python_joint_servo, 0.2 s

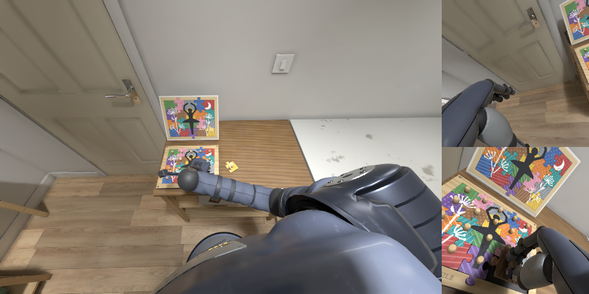R joints 14 11 -51 106 -21 -101 79, 442 -75 58, 4 -1 -100, 83 -55 4, 7, tips 15 36 124, 23 57 126, 6 60 125, -10 40 65, -21 39 58. L joints 48 117 -36 143 88 -55 42, 351 357 385, 0 0 -100, -100 0 0, 96, tips 15 12 123, 21 -106 124, 4 -106 125, -13 -107 122, -28 -104 102. Torso joints 797. Base. Head -26 54. Camera 116 -31 699, 53 -26 -81, -44 -90 0
right.servo_j([0.245, 0.195, -0.897, 1.856, -0.373, -1.760, 1.381])
right.gripper.move(0.007)
right.move_thumb(0.015, 0.036, 0.124)
right.move_index(0.023, 0.057, 0.126)
right.move_middle(0.006, 0.060, 0.125)
right.move_ring(-0.010, 0.040, 0.065)
right.move_little(-0.021, 0.039, 0.058)
left.servo_j([0.838, 2.042, -0.636, 2.491, 1.544, -0.958, 0.731])
left.gripper.move(0.096)
left.move_thumb(0.015, 0.012, 0.123)
left.move_index(0.021, -0.106, 0.124)
left.move_middle(0.004, -0.106, 0.125)
left.move_ring(-0.013, -0.107, 0.122)
left.move_little(-0.028, -0.104, 0.102)
torso.move(0.797)
base.move(0.000, 0.000, 0.000)
head.move(-0.451, 0.943)

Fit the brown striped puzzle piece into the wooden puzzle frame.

right.servo_j([0.237, 0.188, -0.910, 1.828, -0.379, -1.731, 1.406])
right.gripper.move(0.005)
right.move_thumb(0.015, 0.038, 0.124)
right.move_index(0.024, 0.057, 0.125)
right.move_middle(0.006, 0.059, 0.125)
left.servo_j([0.838, 2.040, -0.632, 2.490, 1.547, -0.961, 0.731])
